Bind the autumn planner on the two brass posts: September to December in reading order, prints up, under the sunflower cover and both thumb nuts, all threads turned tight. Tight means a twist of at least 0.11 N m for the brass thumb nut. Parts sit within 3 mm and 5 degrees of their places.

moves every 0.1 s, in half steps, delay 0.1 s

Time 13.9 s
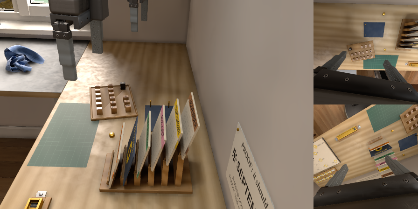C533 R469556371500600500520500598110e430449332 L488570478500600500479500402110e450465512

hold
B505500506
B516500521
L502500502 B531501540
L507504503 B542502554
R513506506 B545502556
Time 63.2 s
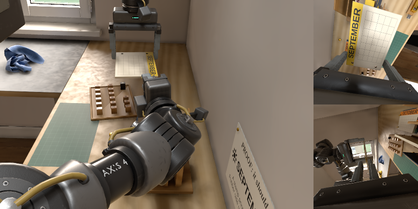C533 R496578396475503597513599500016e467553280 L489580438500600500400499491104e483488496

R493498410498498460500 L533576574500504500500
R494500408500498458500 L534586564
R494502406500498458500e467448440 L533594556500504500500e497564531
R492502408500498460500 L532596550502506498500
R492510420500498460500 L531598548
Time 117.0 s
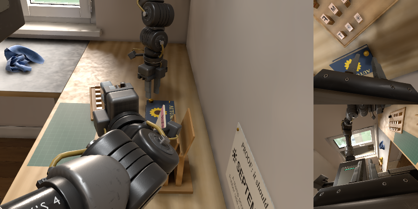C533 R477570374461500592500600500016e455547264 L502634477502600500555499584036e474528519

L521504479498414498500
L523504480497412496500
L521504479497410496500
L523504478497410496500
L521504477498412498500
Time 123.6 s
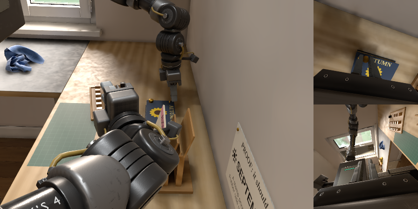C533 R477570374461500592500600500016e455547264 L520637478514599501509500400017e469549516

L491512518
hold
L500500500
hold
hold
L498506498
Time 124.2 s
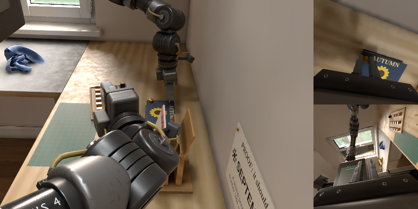C533 R477570374461500592500600500016e455547264 L519638480513599501509500400017e467549518

L494510499
L494514499
L496510501
L500510500
L500508498500502500500
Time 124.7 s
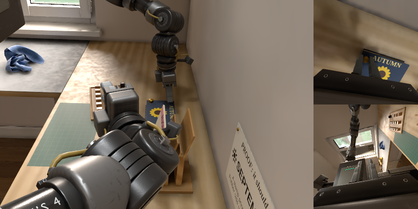C533 R477570374461500592500600500016e455547264 L518641480513599501509500400017e467551518

L500506498500508500500
L500502500500518500500
L500500500500530500500
L500498500500536500500
L500498500500540500500
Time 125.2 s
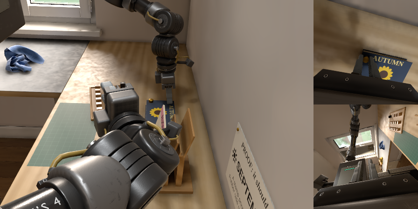C533 R477570374461500592500600500016e455547264 L518642480513599499494500400017e467551518

L500498500500542500500
L498498500500542500500
L500498500500542500500
L500498500500540500500
L500498500500540500500
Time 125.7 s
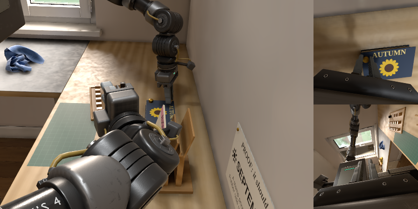C533 R477570374461500592500600500016e455547264 L518642480512599495460500408017e467549519

L500498500500540500500
L500498500500542500500
L500498500500542500500
L498498500500542500500e506484501
L498498500500540500500
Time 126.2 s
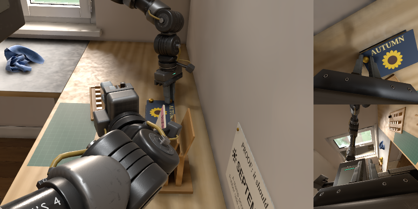C533 R477570374461500592500600500016e455547264 L518642479509599491432500427017e468547519

L498498500500542500500
L500498498500540500500
L500498498500540500500
L500498498500536500500
L500498500500532500510
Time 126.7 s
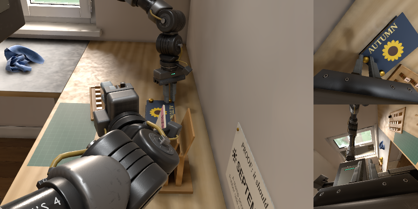C533 R477570374461500592500600500016e455547264 L518642479506599488411500455017e469545518

L500498500500520500509
hold
hold
L498500500500496500500
L498500500507488503500
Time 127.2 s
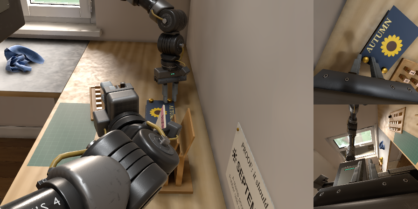C533 R477570374461500592500600500016e455547264 L518642479504599488406500465026e470544518

L498502500513478506500
L500502500517472508500
L500502500518472509500
L500500500511482506500
L500500500
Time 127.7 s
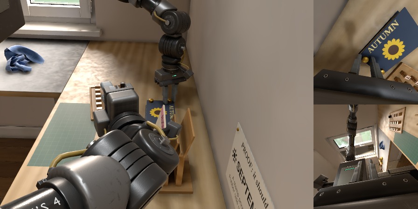C533 R477570374461500592500600500016e455547264 L518642479500600499414500449026e474545511

hold
hold
hold
L500500498500472500500
L500500498500442500500
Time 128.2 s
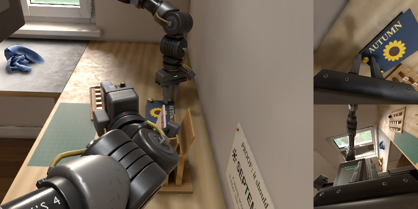C533 R477570374461500592500600500016e455547264 L518642480500600500415500447026e474545511

L500500500500412500500
L500500502500396500500e496514499
L498500500500384500500
L500500500500380500500
L500500500500380500500
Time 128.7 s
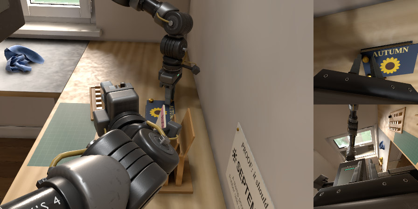C533 R477570374461500592500600500016e455547264 L518642479500600500480500402026e472550511

L500500500500382500500
L500500500500398500500
L498500500500424502474
L500500500500480500500
L500500500500534500500e506488501
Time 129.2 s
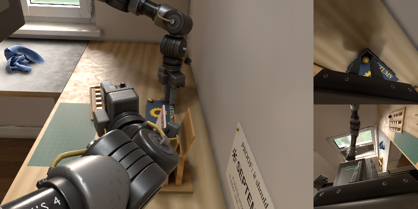C533 R477570374461500592500600500016e455547264 L517642480500600500558500418018e470554511

L500500500500580500500
L500500500500604500500
L500500500500616500500
L500500500500618500500
L500500500500618500500
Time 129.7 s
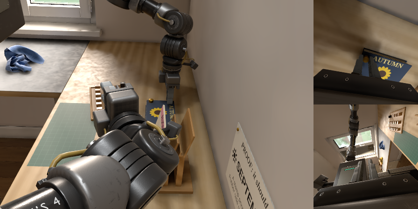C533 R477570374461500592500600500016e455547264 L517642480500600500489500401017e472550511

L500500498500620500500e512474498
L500500498500618500500
L500500498500618500500
L500500498500618500500
L500500498500618500500
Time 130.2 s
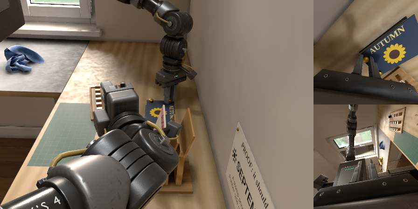C533 R477570374461500592500600500016e455547264 L517642480500600500411500455017e475544511

L500500498500618500500
L500500498500618500500e513472494
L500500498500618500500
L500500498500618500500
L500500498500618500500
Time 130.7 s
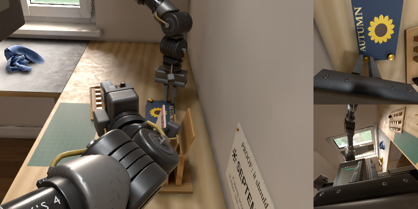C533 R477570374461500592500600500016e455547264 L518642480500600500413500550017e477538510

L500500498500616500500
L500500500500618500500
L500500500500618500500e514472488
L500500500500618500500
L500500500500618500500
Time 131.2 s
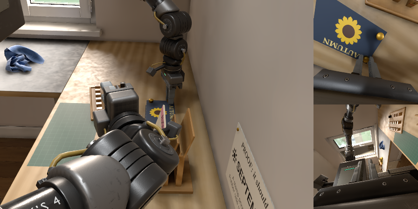C533 R477570374461500592500600500016e455547264 L518642480501600500493500600017e480532507

L500500500500618500500e507488493
L500500500500618500500e500498500
L500500500500618500500e500502500
L500500500500618500500e500502500
L500500502500618500500e500500500
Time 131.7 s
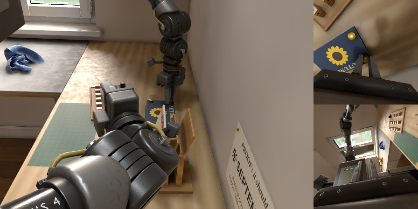C533 R477570374461500592500600500016e455547264 L518642479500600500579500561017e481531507

L500500502500616500500e500498500
L500500502500600500500
L500500502500580500500
L500500502500546500500
L500500502502520500500
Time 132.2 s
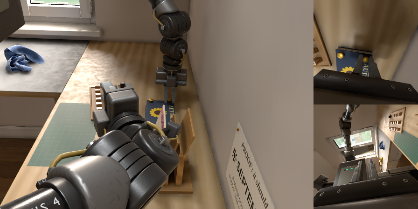C533 R477570374461500592500600500016e455547264 L517642479500600499599500483017e482529506

hold
hold
L500500502500474500510
L500500502500444500509
L500500500500412500500
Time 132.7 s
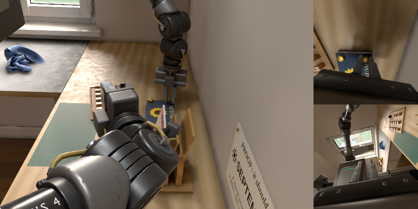C533 R477570374461500592500600500016e455547264 L518642480500600500599500489025e481530506

L500500498500396500500
L500498498500386500500
L500500500500384500500
L498500500500384500500
L498500500500382500500
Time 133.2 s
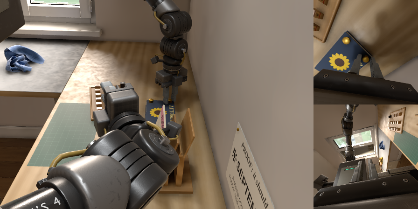C533 R477570374461500592500600500016e455547264 L518642480500600500571500570026e478536509

L500500500500382500500
L500500500500382500500
L500500500502382500500
L498500500500382500500e492518503
L500500500500382500500
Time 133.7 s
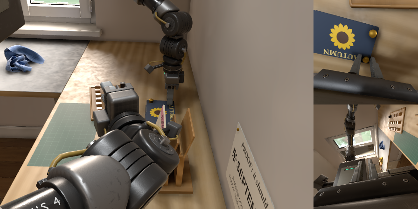C533 R477570374461500592500600500016e455547264 L518642479500600500480500598026e476542511

L500500500500384500500
L500500498500384500500
L500500500500382500500
L500500500500382500500
L500500500500382500500
